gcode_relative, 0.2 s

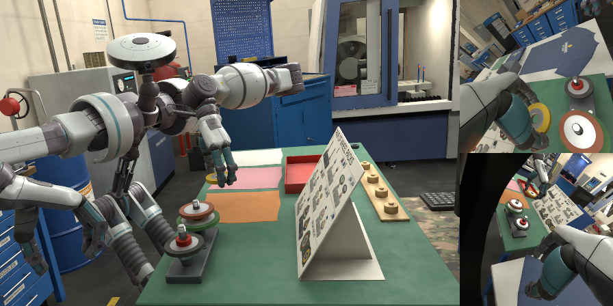R 583 -656 226, 0 -1 -100, 32 95 -1, 58, tips 21 18 154, 30 97 155, 6 97 155. L 569 -186 204, -1 1 -100, -87 49 1, 66, tips 21 -10 153, 30 -96 155, 6 -97 155. Base. Camera 1184 -946 546, -57 77 -28, 82 57 -11

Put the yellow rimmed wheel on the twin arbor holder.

T1 G91 G1 X0.0 Y0.0 Z0.0 A0.0 B0.0 C0.0 S58.8
T2 G91 G1 X1.0 Y-35.5 Z0.4 A0.0 B0.0 C0.0 S51.3
